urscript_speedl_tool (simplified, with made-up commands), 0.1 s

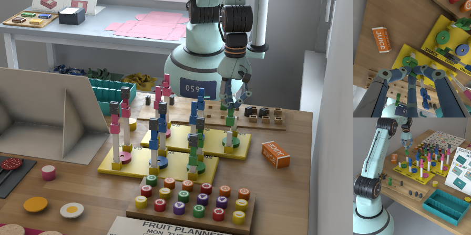R 170 684 1404, 1 100 -2, -97 1 25, 6, tips 0 -11 145, 10 6 145, -9 5 146. Base. Camera 862, 1 46 89, 100 -1 0

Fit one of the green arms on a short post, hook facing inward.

speedl(in_tool([0.002, -0.008, 0.060, 0.00, 0.00, -0.07]), a=5)
rq_move(255)
set_thumb([0.000, 0.000, 0.000])
set_index([0.000, 0.000, 0.000])
set_middle([0.000, 0.000, 0.000])
set_base([0.000, 0.000, 0.00])
